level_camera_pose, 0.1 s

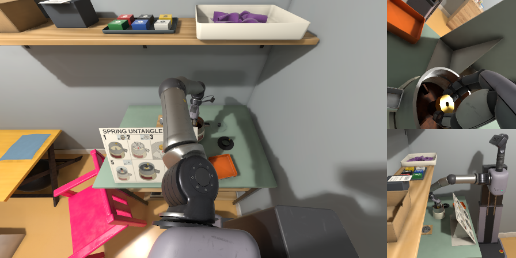R 8 578 498, 0 100 0, -34 0 -94, 24, tips 14 21 104, 19 57 105, 5 57 105, -8 34 50. Base. Head -86 52. Camera 693, 0 78 62, 100 0 0
R502645374500600500466500406024t500500500i500500500m500500500r500500500 B500500500 E500500

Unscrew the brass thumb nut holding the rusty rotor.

R502645374500600500418500442028t501498500i499502500m500503500
